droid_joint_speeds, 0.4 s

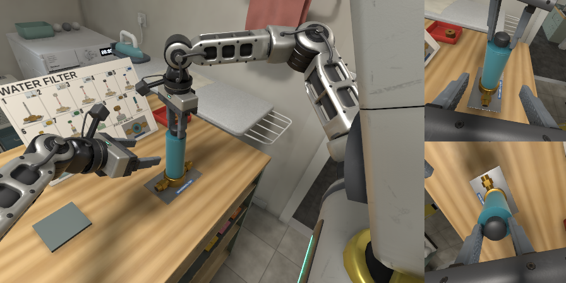R joints 126 35 -126 87 -60 80 147, 490 -208 214, 0 0 -100, 96 -28 0, 40. L joints 95 21 -101 78 -30 42 -67, 498 -93 202, -6 -87 -50, -100 7 0, 80. Torso joints 429. Base. Camera 171 179 584, 36 -69 -63, -83 -54 13

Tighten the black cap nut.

[-0.19, 0.09, 0.31, 0.00, -0.20, 0.17, -2.14, 0.59, 0.00, 0.00, 0.00, 0.00, 0.00, 0.00, 0.00, 0.27, 0.001, 0.000, 0.000, 0.000]
